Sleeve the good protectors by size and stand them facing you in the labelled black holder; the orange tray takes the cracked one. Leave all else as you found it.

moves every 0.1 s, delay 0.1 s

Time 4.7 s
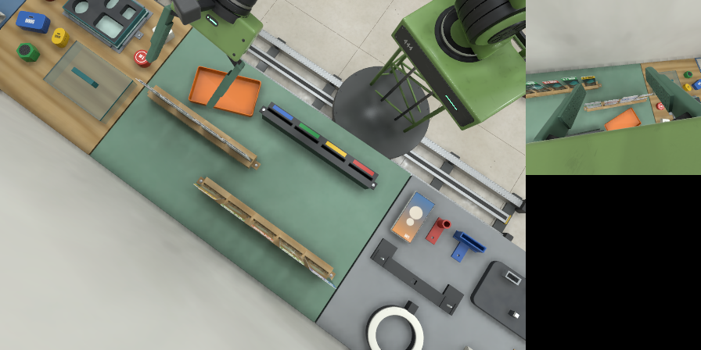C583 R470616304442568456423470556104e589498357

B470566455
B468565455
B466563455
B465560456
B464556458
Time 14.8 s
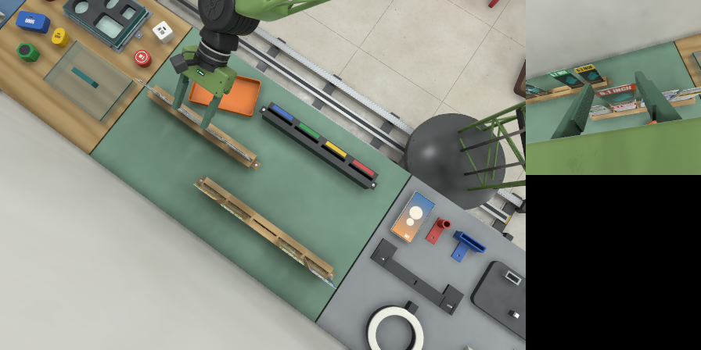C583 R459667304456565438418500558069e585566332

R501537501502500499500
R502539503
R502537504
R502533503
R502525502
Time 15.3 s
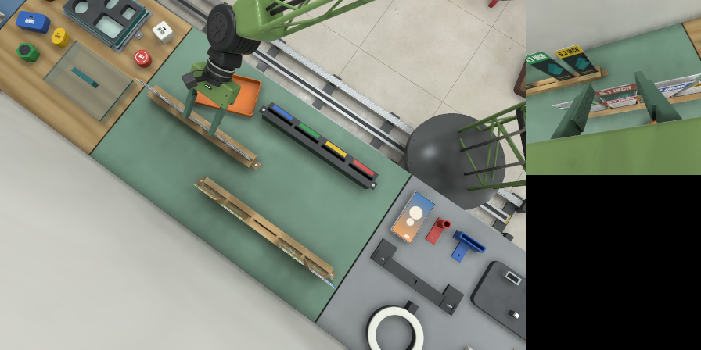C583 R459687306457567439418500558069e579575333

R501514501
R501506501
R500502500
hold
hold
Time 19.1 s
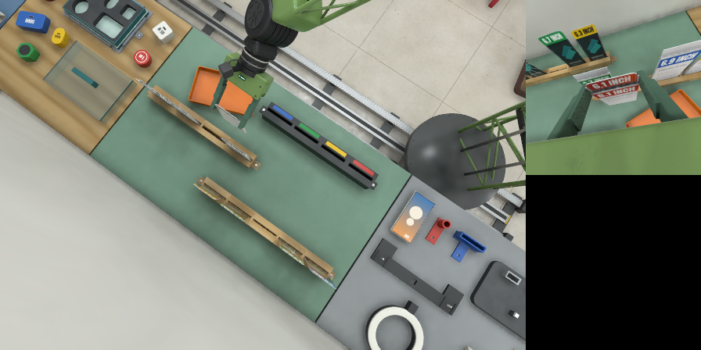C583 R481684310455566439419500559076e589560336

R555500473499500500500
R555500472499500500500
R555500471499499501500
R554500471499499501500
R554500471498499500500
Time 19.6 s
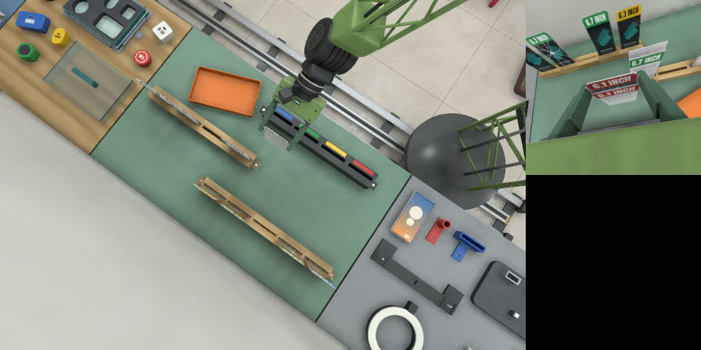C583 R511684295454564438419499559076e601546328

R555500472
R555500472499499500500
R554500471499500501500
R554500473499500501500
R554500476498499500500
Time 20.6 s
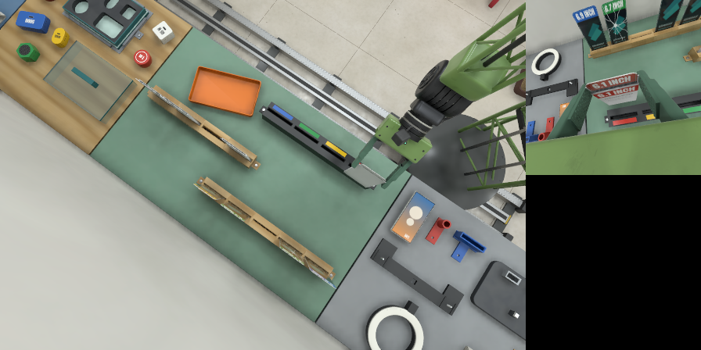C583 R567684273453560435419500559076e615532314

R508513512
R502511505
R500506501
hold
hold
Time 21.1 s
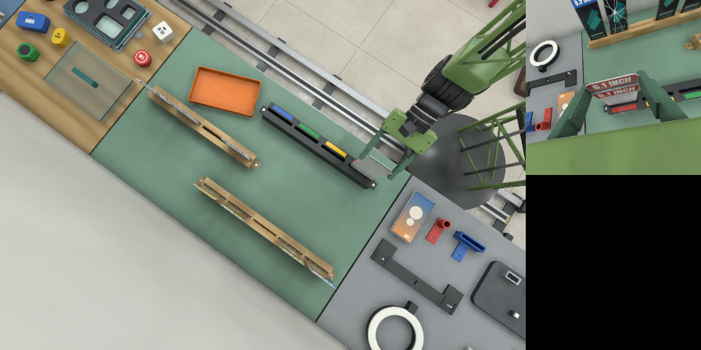C583 R572689279453560435419500559076e610536319

R500500499
hold
R501503501
R501507502
R500510502499500500500
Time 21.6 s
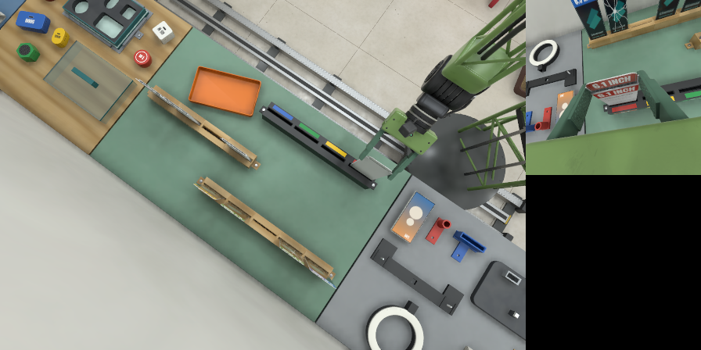C583 R572690279453560435419500559076e609536319

R500512501
R500516500
R500518500
R500515500
R500510500
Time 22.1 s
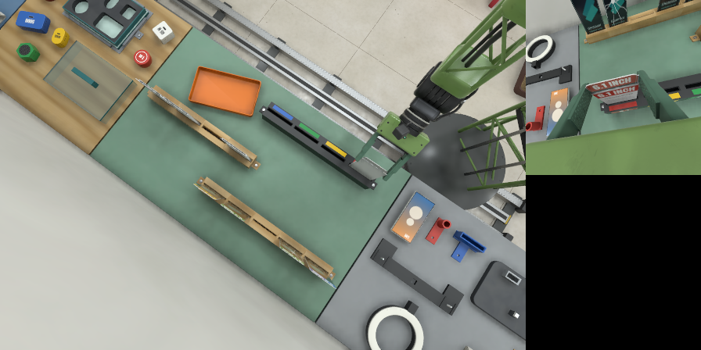C583 R572698279453560435419500559076e602544320

R500505500
R500502500500500500510
hold
hold
hold
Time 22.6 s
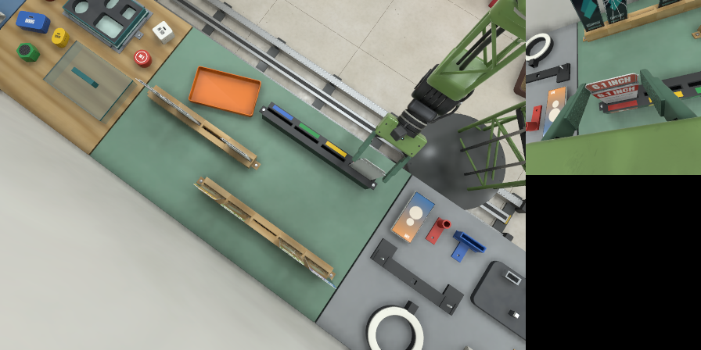C583 R572700279453560435419500559086e599547320

hold
hold
R500491500
R500481500
R501467500
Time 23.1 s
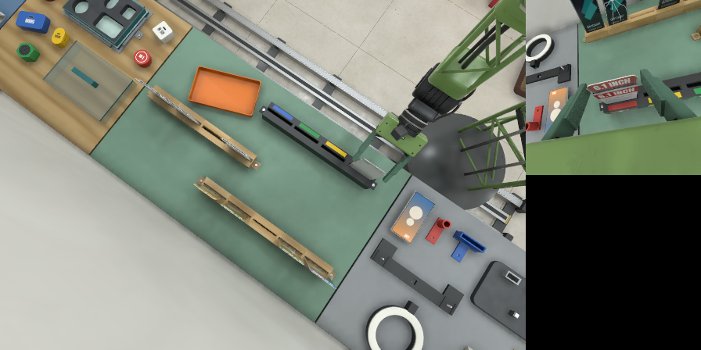C583 R572698279453560435419500559086e600545320

R498459500500500500493
R490460499
R479470497501500500500
R461484495501500499500
R446493494501500499500
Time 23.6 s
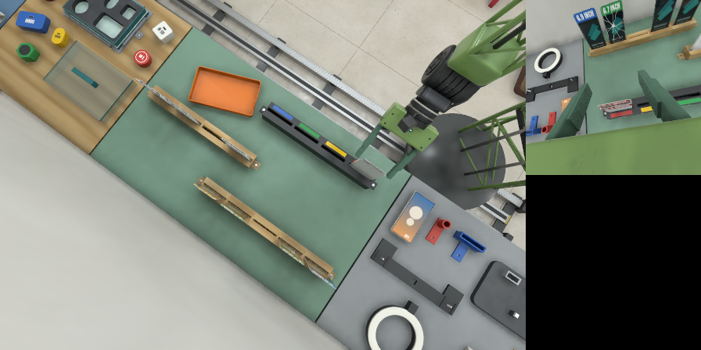C583 R565679278453560435419500559079e618529319

R438500494501500499500
R438501493501500500500
R438501493502500500500
R438502493
R438502493501500499500
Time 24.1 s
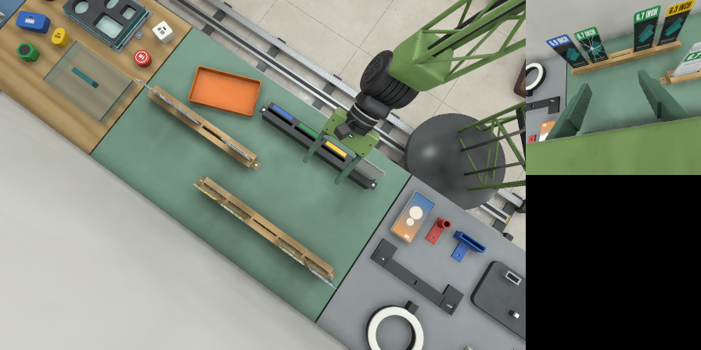C583 R532679274455563437419500558079e612534315

R438502493
R438503493501501500500
R438505494
R438508493501500500500
R439510493
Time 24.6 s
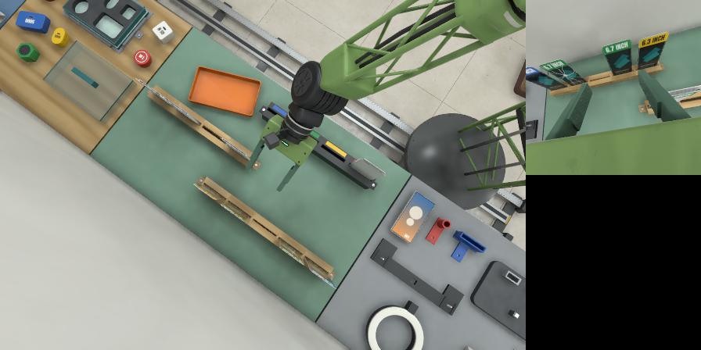C583 R498680271456565438419500558079e599547313

R442511493
R447512494
R457511495
R467509496
R478506497
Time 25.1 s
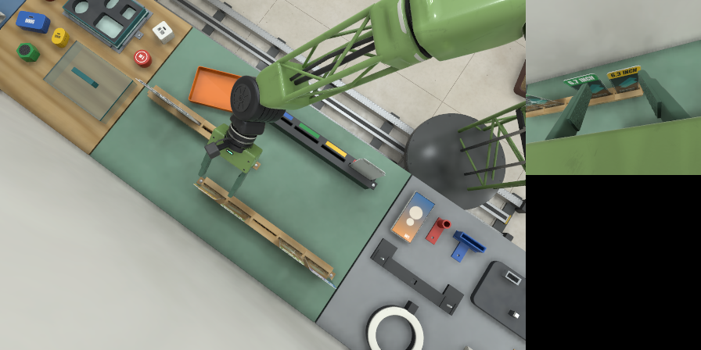C583 R470686268456565438418500558079e584566310

R486505498
hold
R498500500
hold
hold
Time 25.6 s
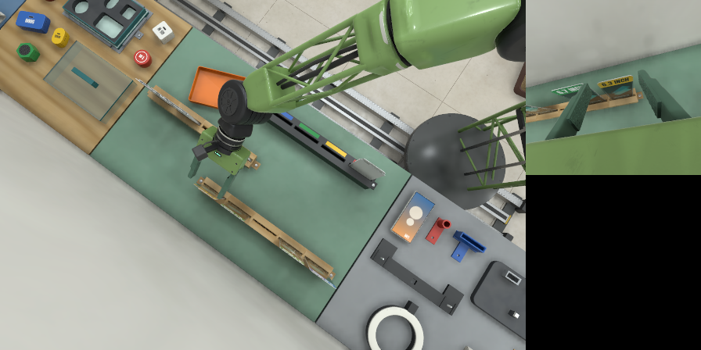C583 R465687267456565438419500558079e581571310

hold
R502500501 B502499501
R504500503500501500500 B505496503
R505500504 B507494505
R506500504500501500500 B508494505
R506501502 B506494504
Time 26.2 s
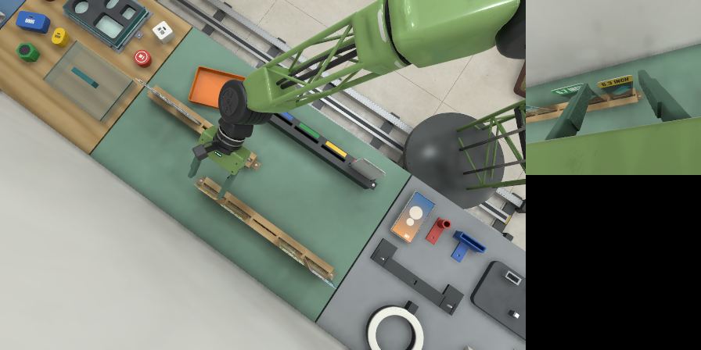C583 R465687267456565438419500558079e579570310

B504496503
hold
R500501499
hold
hold
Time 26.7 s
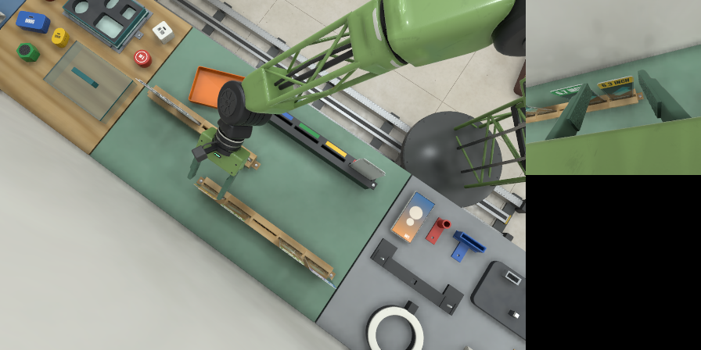C583 R465688267456565438418500558079e578569311

hold
hold
R498504497
R496508494
R494512492
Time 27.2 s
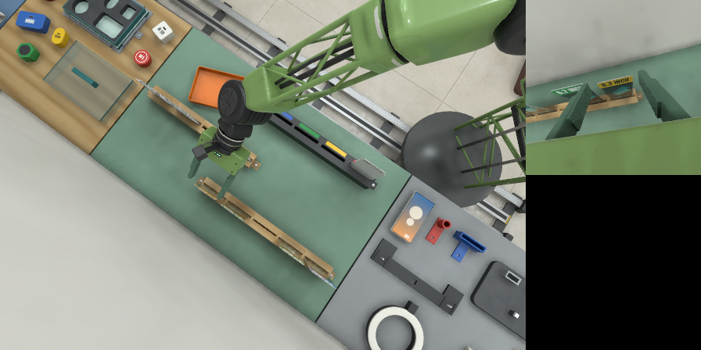C583 R464688266456565438418500558079e578570310

R494511492
R495510493
R497507495
R498503498
hold
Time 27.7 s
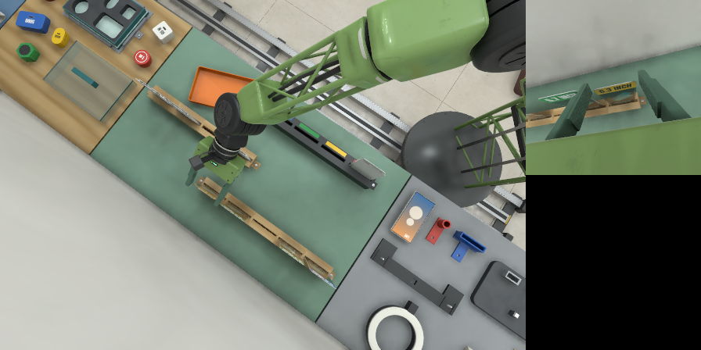C583 R462694262456565438418500558079e575575308

hold
R500499500500500500485
hold
hold
hold
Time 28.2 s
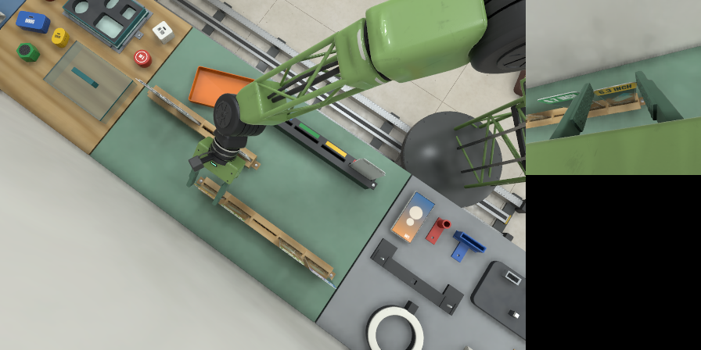C583 R461694262456565438418500558070e575575308

hold
hold
R500491499
R499479499
R498460497
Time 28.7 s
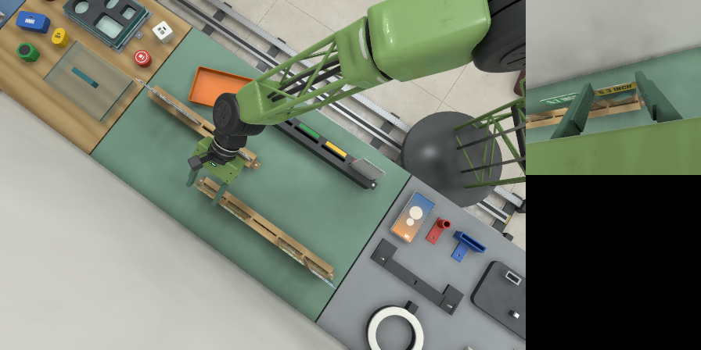C583 R461691262456565438418500558070e575574308

R497447497
R495438499
R492437503
R487440513
R482446524
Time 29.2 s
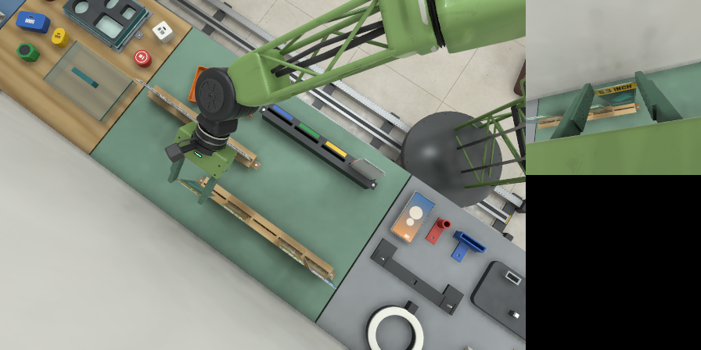C583 R458660262456565438418500558070e584561308

R476464539
R471483549499500501500
R468495556
R468499558
R469500558499500501500
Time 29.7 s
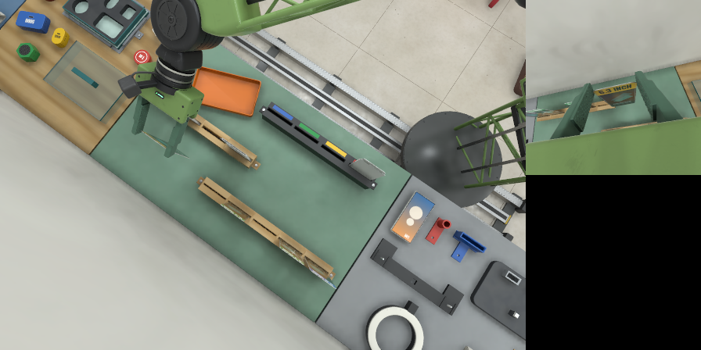C583 R444646287456564438418500558070e581564321

R469501557498501501500
R469501557
R469502556499500501500
R472502551
R476503544499500501500
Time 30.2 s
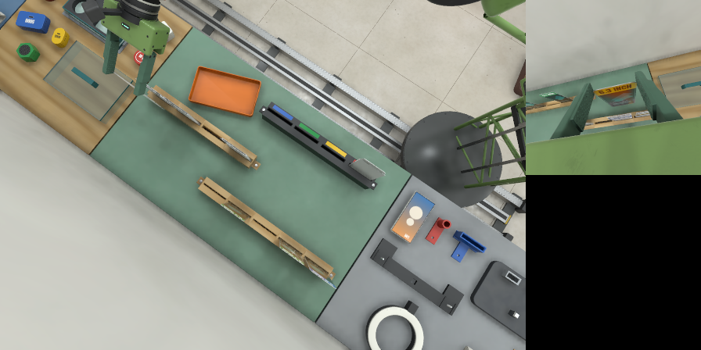C583 R427647319456563437418500558070e570587340

R481508535
R486517527
R491520516
R497517507
R500510501
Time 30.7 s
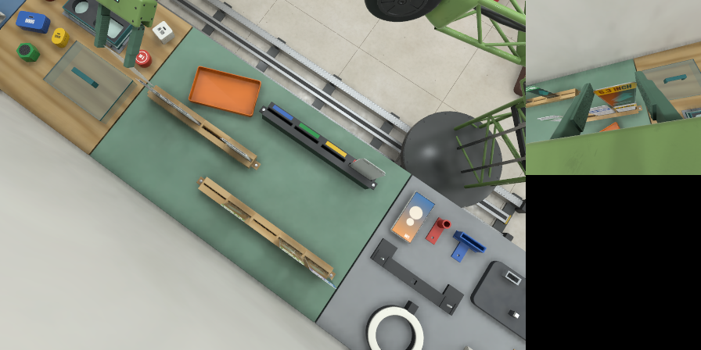C583 R420654334455563436418500558070e561612351

hold
hold
hold
R500506499
R500513499499500501500
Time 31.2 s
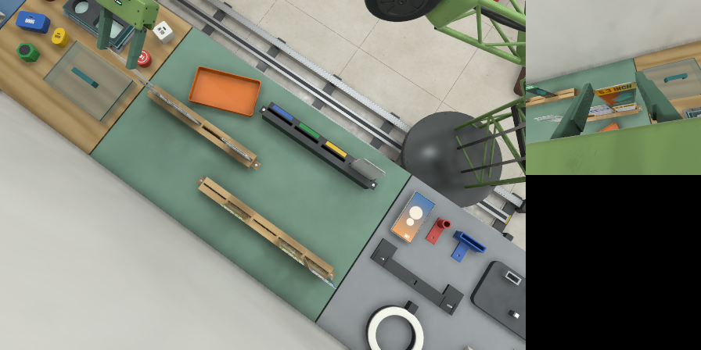C583 R420655334455562436418500558070e561612352

R499516498
R498514497
R498515497
R499516499
R500522501502500499500
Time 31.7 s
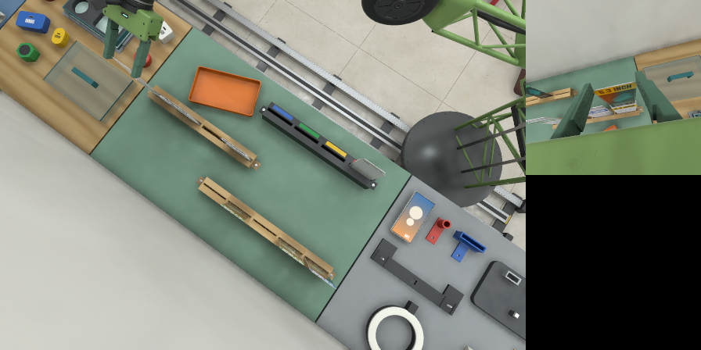C583 R419664333454562436418500558070e561614351

R501531501503500498500
R501537501
R502539503501501499500
R502539504
R502534503
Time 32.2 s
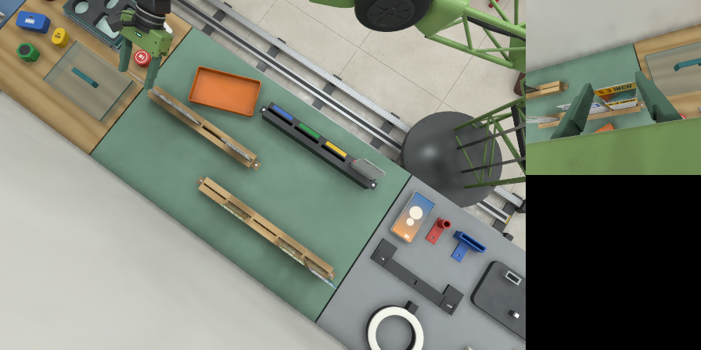C583 R420682334455564438419500558070e559619351

R502525502
R501514501
R501507501
hold
hold
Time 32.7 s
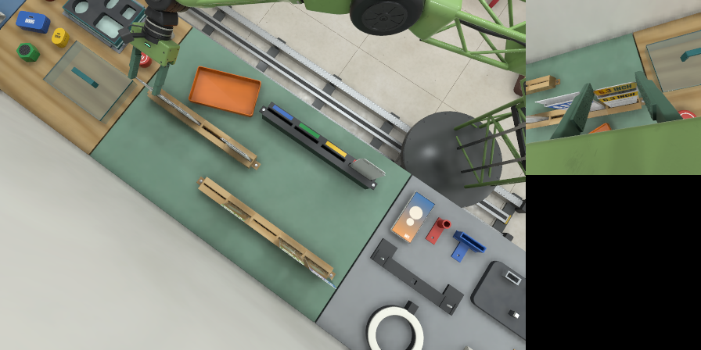C583 R420692335455564438419500558070e558623352

hold
R500500500500499500513
hold
hold
hold
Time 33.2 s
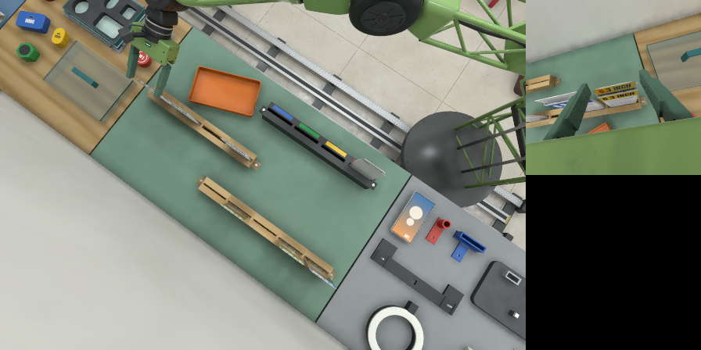C583 R420692335456564437418500558083e558624352

hold
R500505500
R500510500
R500514501500501500500
R501514501
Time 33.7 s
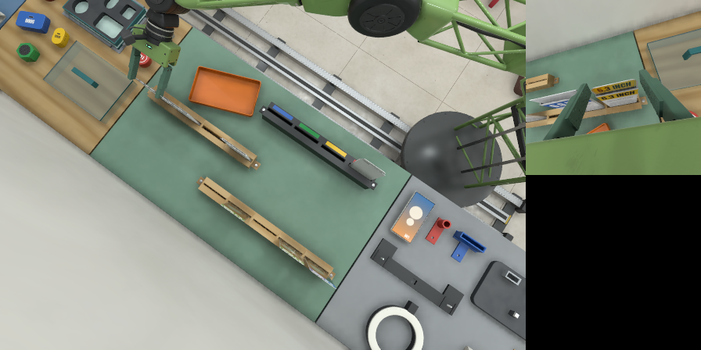C583 R420695335456564438418500558083e558625352

R501511501
R500508501
R500504500
hold
R500500500501500500488
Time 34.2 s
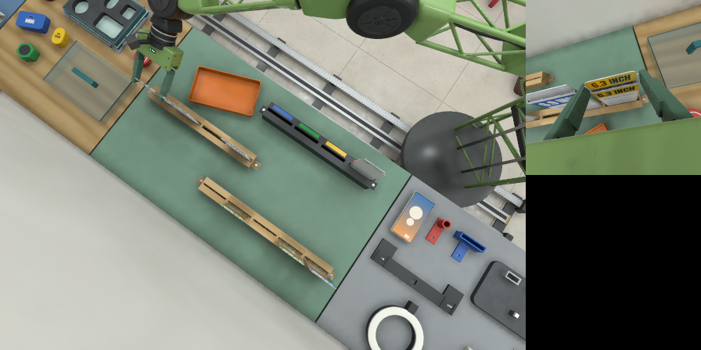C583 R421700335455564438419500558083e558627352

hold
hold
hold
hold
hold
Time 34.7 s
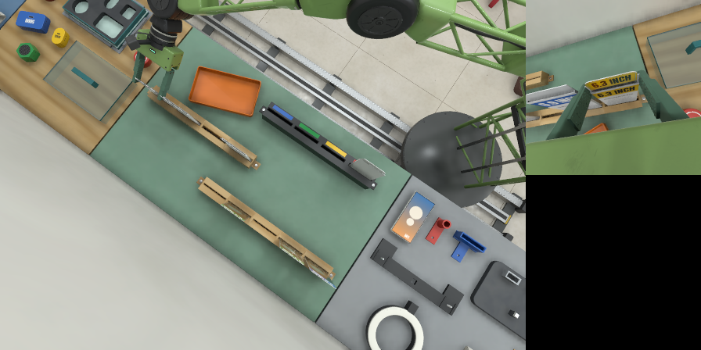C583 R421699335455565438419500558077e558627352

R500491499
R500481499
R501468501
R504464505
R513472514
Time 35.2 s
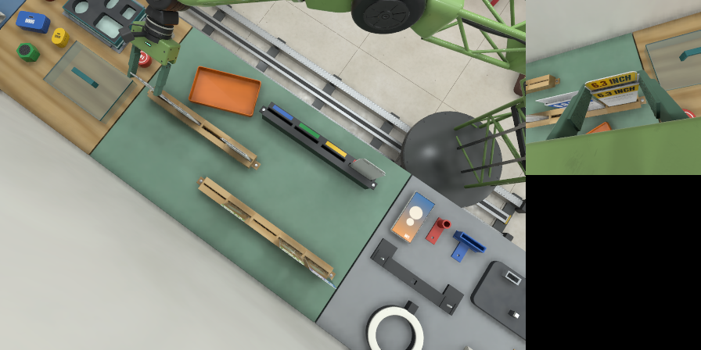C583 R421690336455565438419499558077e559622352

R523485519
R532495511499500500500
R538498498
R543499488
R547500481500499500500
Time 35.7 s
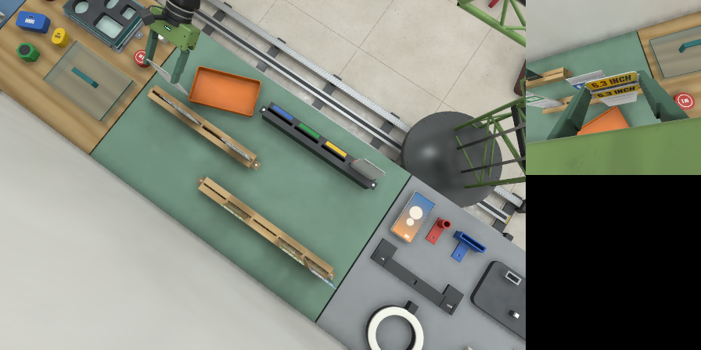C583 R437684339454564438419499559077e567599355

R551500475499499500500
R554499472
R556499470
R557500469499499500500
R557500469
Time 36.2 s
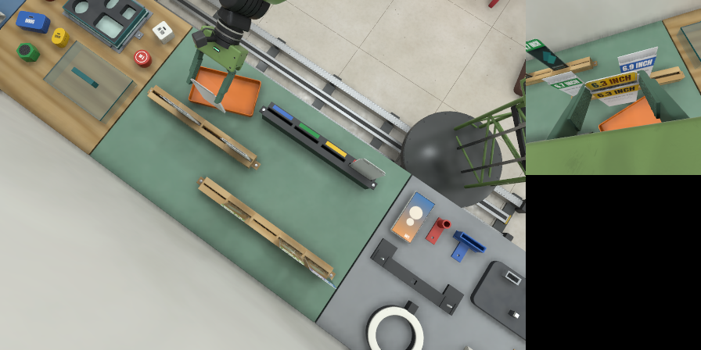C583 R466683325454563437419499559077e580571348

R556500469499499500500
R556500469499499500500
R556500469
R557500468499499500500
R557500468
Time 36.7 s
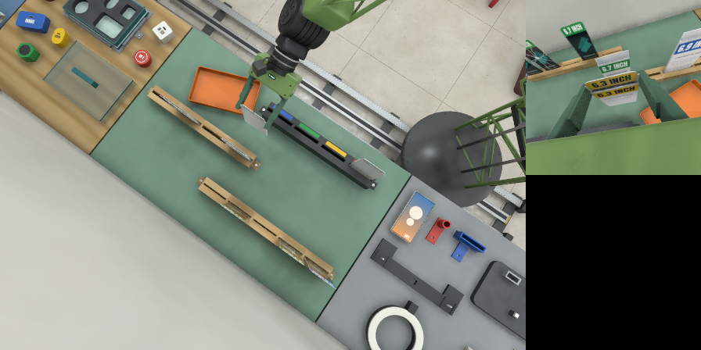C583 R497683308453561436419499559077e592552339

R556500469498499500500
R556499468
R555500469499500500500
R556500472499500501500
R555500477
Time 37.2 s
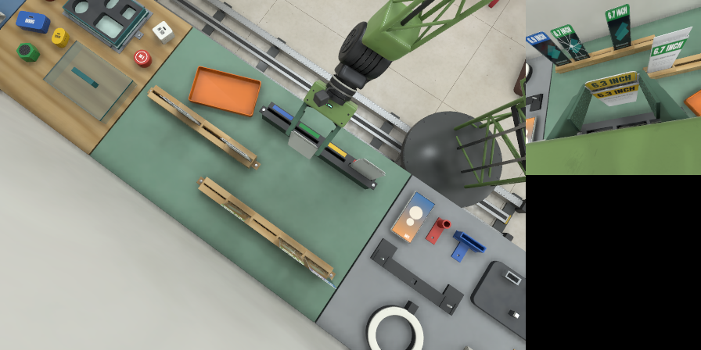C583 R528683291452559435419499559077e602540330

R549500489499499500500
R540501501
R529506514
R519511519
R509513514
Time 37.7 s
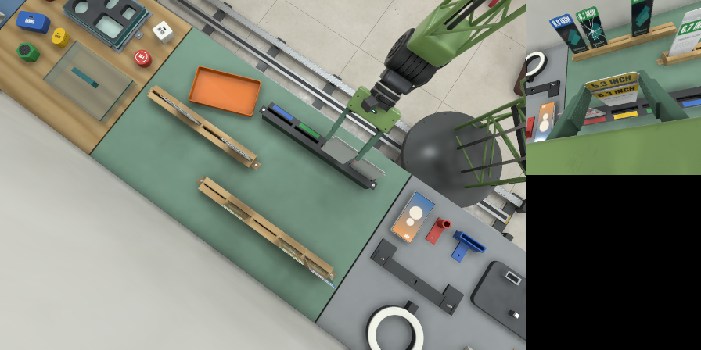C583 R551685291452558434419499559077e608535329

R502511505
R500506500
hold
hold
hold
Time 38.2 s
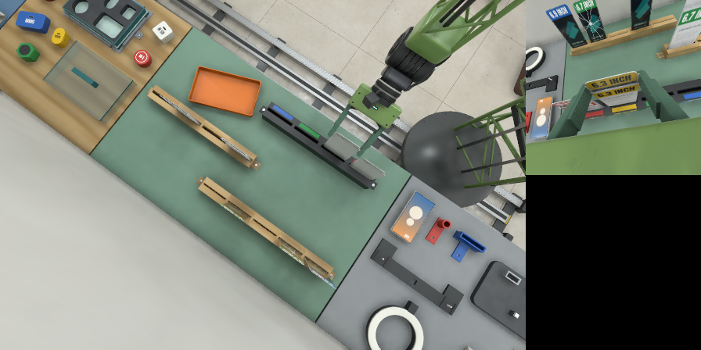C583 R553688293452558434419500558077e605538333

R499504501499500501500
R499507501
R500511501
R501512500
R500515500
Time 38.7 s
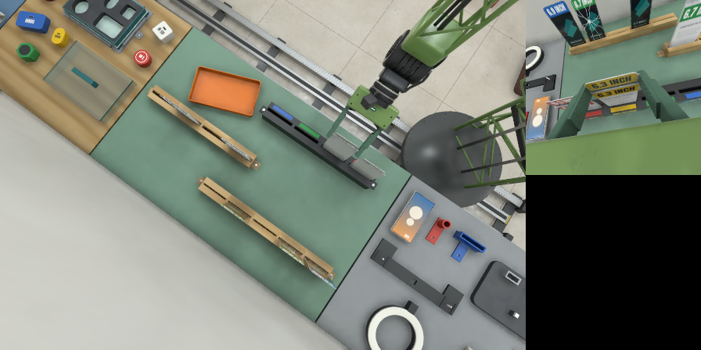C583 R552692294452557434419499558077e602541333

R500517500
R500515500
R500510500
R500505500
R500502500500500500510
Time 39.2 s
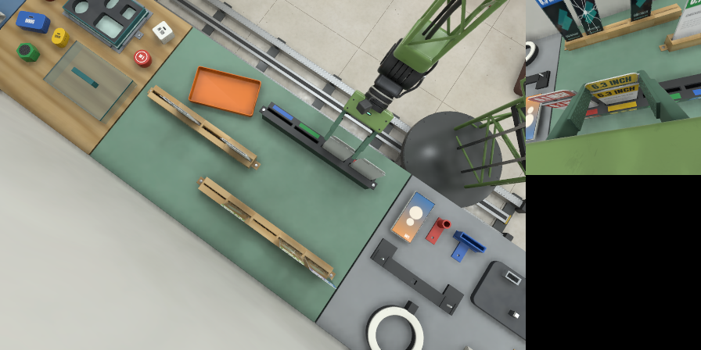C583 R552699294452557434419499558077e595548334

hold
hold
hold
hold
hold
R500491500
